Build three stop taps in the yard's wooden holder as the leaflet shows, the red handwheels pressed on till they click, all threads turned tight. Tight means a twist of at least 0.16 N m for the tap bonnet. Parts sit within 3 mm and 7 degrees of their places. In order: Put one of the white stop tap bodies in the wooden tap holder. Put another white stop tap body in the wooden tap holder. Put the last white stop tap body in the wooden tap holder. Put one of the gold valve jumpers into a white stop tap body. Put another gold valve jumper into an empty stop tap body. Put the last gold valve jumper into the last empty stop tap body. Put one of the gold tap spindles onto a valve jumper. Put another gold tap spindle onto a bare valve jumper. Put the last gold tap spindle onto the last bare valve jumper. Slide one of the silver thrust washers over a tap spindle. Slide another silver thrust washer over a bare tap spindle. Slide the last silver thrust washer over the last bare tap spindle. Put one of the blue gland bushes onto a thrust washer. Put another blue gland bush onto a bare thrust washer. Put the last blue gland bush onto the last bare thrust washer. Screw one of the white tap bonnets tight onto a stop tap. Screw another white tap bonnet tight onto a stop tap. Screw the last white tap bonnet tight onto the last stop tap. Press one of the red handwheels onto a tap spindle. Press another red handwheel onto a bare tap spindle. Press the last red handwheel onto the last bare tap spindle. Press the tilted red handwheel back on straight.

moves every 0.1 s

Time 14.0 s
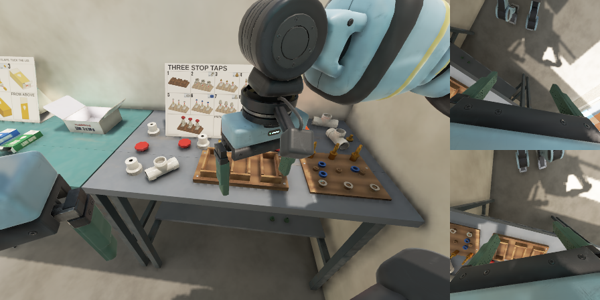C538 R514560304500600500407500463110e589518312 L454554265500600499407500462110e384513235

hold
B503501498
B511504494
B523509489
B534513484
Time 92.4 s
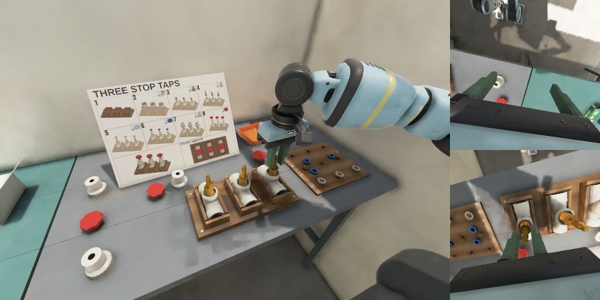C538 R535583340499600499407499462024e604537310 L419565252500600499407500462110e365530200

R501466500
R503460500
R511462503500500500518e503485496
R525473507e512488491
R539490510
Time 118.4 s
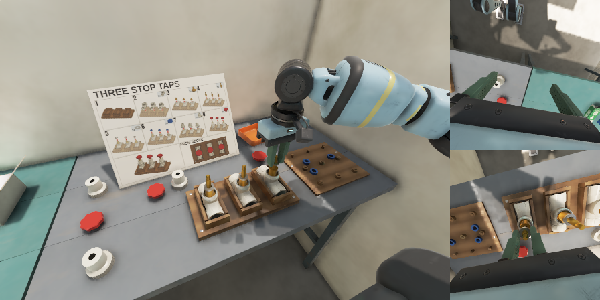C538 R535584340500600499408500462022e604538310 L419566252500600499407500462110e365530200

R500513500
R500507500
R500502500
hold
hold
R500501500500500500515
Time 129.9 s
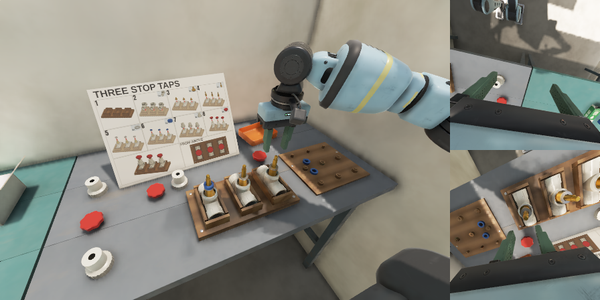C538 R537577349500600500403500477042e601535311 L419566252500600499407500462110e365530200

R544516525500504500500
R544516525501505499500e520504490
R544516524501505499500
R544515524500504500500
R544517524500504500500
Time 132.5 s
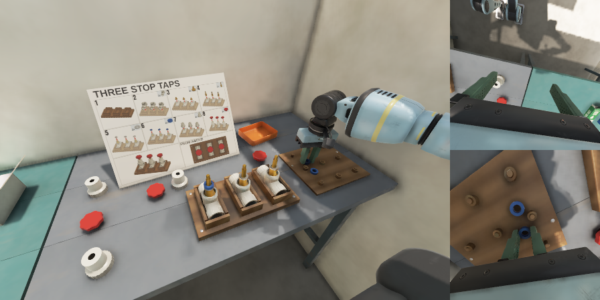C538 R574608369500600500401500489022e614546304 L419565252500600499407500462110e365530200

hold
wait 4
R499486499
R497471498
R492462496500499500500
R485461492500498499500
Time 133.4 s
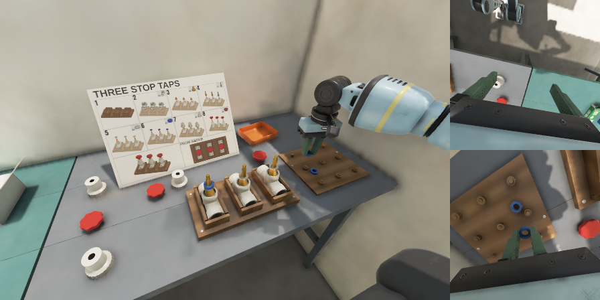C538 R571596367499600500401499489022e614544304 L419565252500600499407500462110e365530200

R474464486500497499500e496486502
R465469480500495500500e493485505
R458474477499494500500
R456479475499494500500
R455480475500495500500
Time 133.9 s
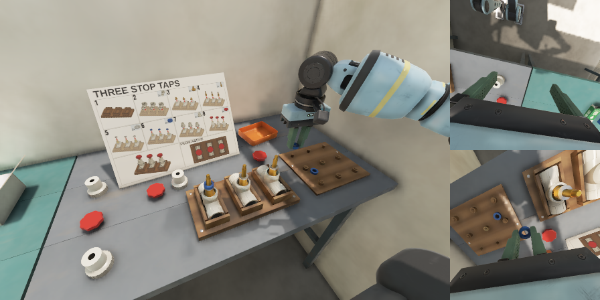C538 R551581356500600500402500479022e609537307 L419565252500600499407500462110e365530200

R455481475500494500500
R455480476499494501500
R455481475499494501500e474488512
R455481475500494500500e473487511
R455482475500494500500e469486511
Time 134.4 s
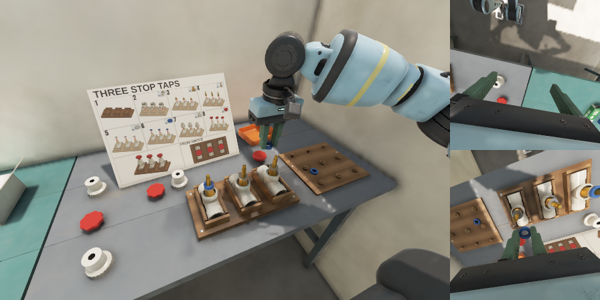C538 R526571343500600500405500468022e597532313 L419565252500600499407500462110e365530200

R455487475499494500500e468488510
R458495477499495500500
R472510484500496501500
R487520493500498501500
R496516498
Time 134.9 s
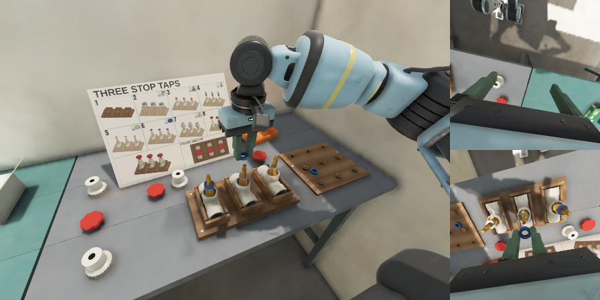C538 R511573335500600500407500462022e584530317 L419565252500600499407500462110e365530200

hold
hold
hold
R504501494
R506502488500500499500
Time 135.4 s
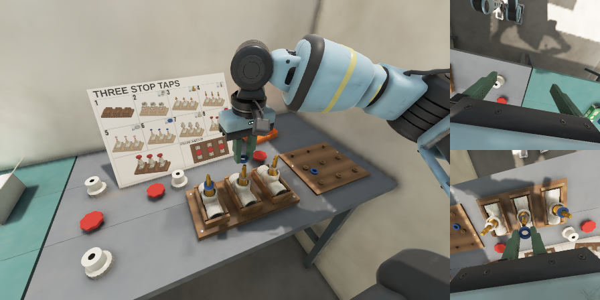C538 R512574333500600500407500462022e585531317 L419565252500600499407500462110e365530200

R504505490
R501508496
R500510500
R500511500
R500514500
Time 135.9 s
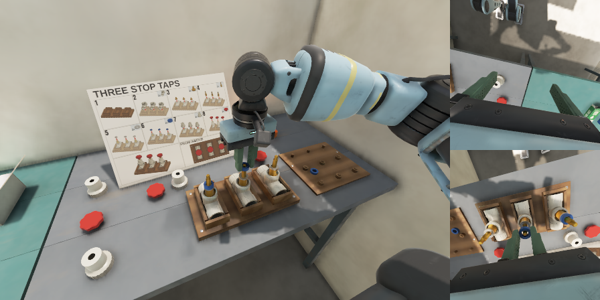C538 R512579331500600500407500462022e586533317 L419565252500600499407500462110e365530200

R500516500
R500515500
R500513500
R500508500
hold
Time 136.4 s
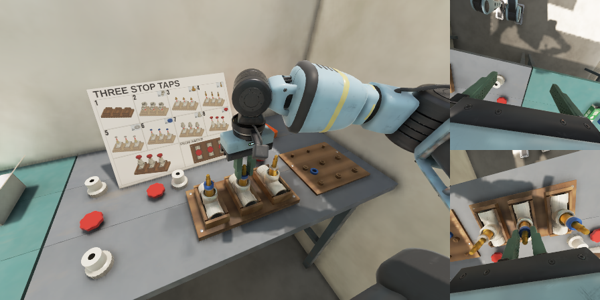C538 R513585331500600500407500462022e587537317 L419565252500600499407500462110e365530200

hold
hold
R500500500500500500514
hold
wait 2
R500493500
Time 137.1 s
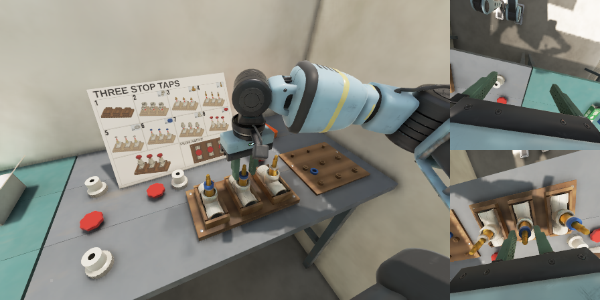C538 R513585331500600500407500462036e587537317 L419565252500600499407500462110e365530200

R500479500e500488499
R501467500e499481498 Le500498499
R502461501
R510463504500499500505
R523469509500497500500
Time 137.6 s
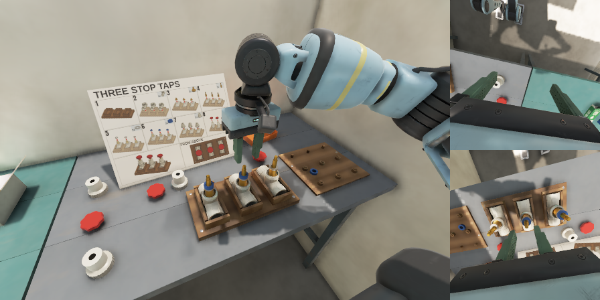C538 R514569332500600500408500461041e587530316 L419566252500600499407500462110e365530200

R535484514500496500500
R543501518500495500500
R546513519500495500500
R547517519500495499500e533510485
R546517519500495499500e531509484
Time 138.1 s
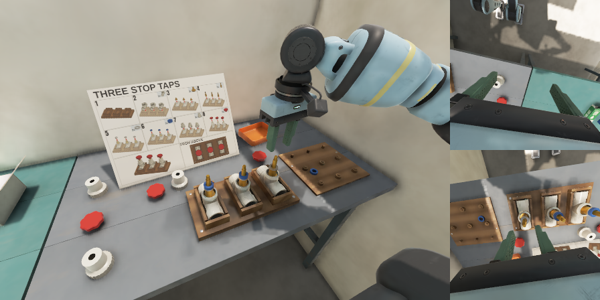C538 R537569341500600500411500454041e604533309 L419566252500600499407500462110e365530200

R546517519500495500500e530511483
R546517519500495500500e527511483
R547518519501495500500e525510483
R545520519501495500500e521509484
R544524518500496499500
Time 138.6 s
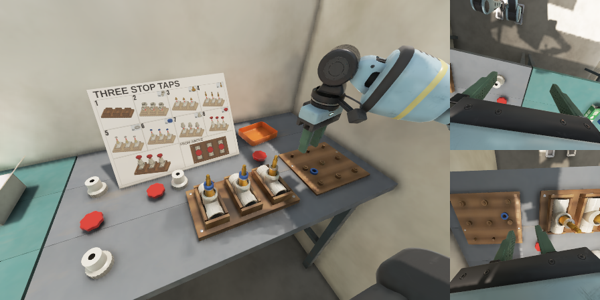C538 R562579351499600500416500445041e618538301 L419565252500600499407500462110e365530200

R538531515500496499500
R530539512500497500500
R519540508500498500500
R510534504
R503522502
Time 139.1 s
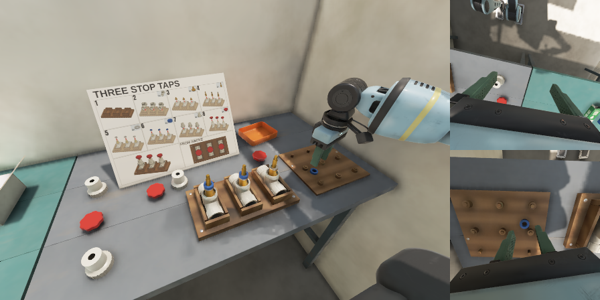C538 R576598356500600499419500441041e622544296 L419565252500600499407500462110e365530200

R500510500501500500500
hold
hold
hold
R500510501
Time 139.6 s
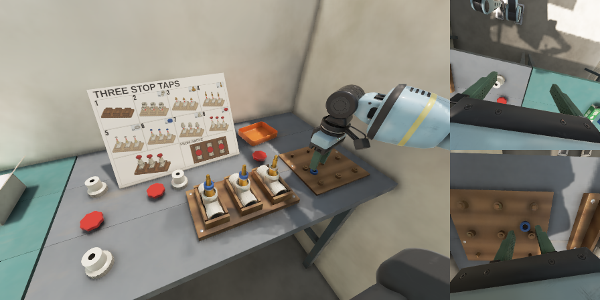C538 R576600356500600500419500441041e623545296 L419565252500600499407500462110e365530200

R500520501
R500520500
R499513500
R499507500
hold
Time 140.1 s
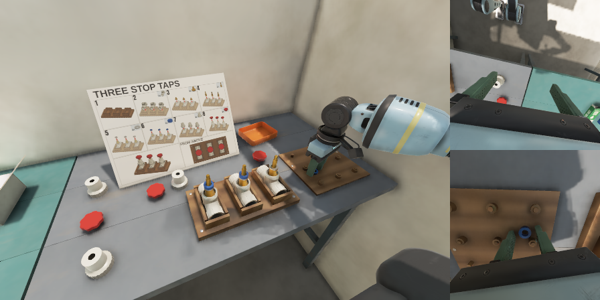C538 R576608357500600500419500441041e622547297 L419565252500600499407500462110e365530200

hold
R500500499500500500460
R500500499500500500460
R500500500500500500464
Re500496500
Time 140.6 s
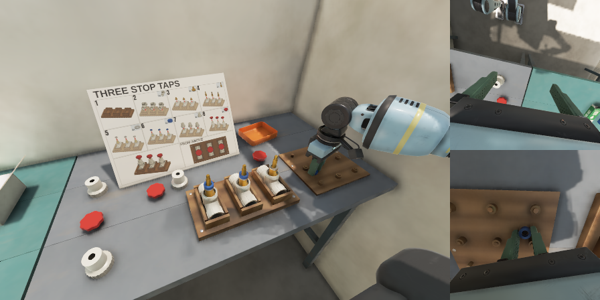C538 R576608356500600500419500441024e622547296 L419565252500600499407500462110e365530200

hold
hold
R500500500
hold
hold
R499488500
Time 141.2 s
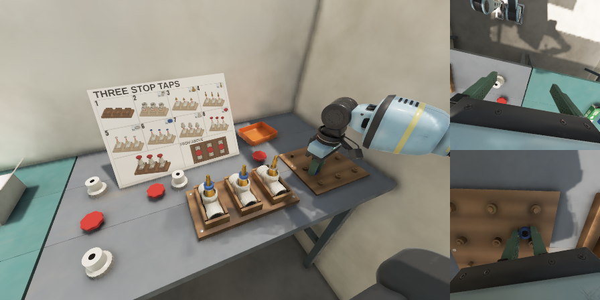C538 R576608356500600500419500441024e622546297 L419566252500600499407500462110e365530200

R495475499
R484469495
R473469491
R466469489499499500500
R463471488
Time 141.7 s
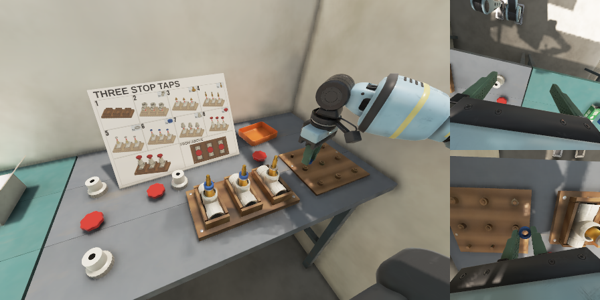C538 R563592353500600500420500441024e619543299 L419566252500600499407500462110e365530200

R462472488e482488515
R462472488
R462472488500499500500
R462473488
R462473488
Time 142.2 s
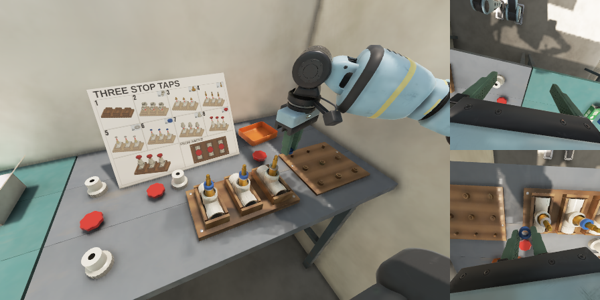C538 R543577346500600500420500440024e608537307 L419565252500600499407500462110e365530200

R464476488
R473490491500499500500e483491508
R484505495
R493507498
hold
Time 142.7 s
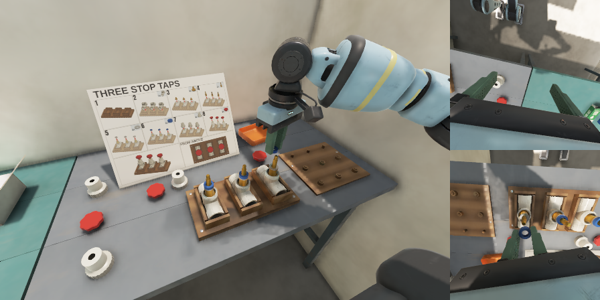C538 R532574343500600500421500439024e600534311 L419565252500600499407500462110e365530200

R500500500
hold
R500500499
R504501494
R507502490
R506505492499500501500
R502508497
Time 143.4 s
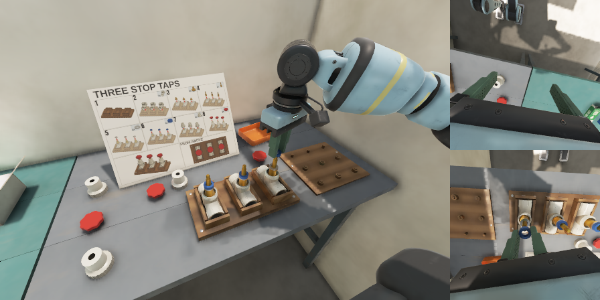C538 R534575340500600500421500439024e603534310 L419565252500600499407500462110e365530200

R500510500
R500512500
R500514500
R500516500
R500516500
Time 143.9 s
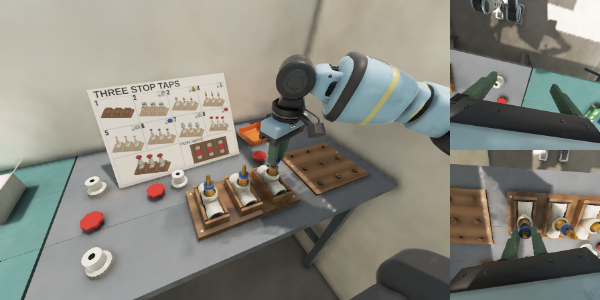C538 R534582340500600499421499439024e604537310 L419565252500600499407500462110e365530200

R500513500
R500507500
hold
hold
R500500500500500500513
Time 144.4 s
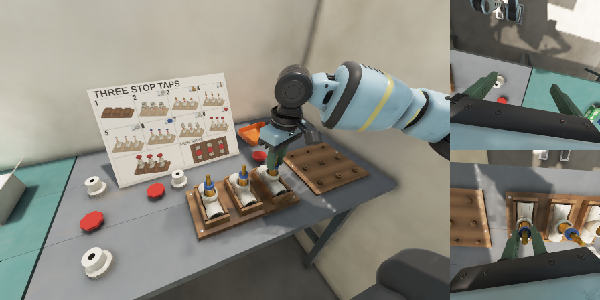C538 R534585340500600499421499439024e604539310 L419565252500600499407500462110e365530200

hold
hold
hold
R500497500
R500485500
R499472500e498487501
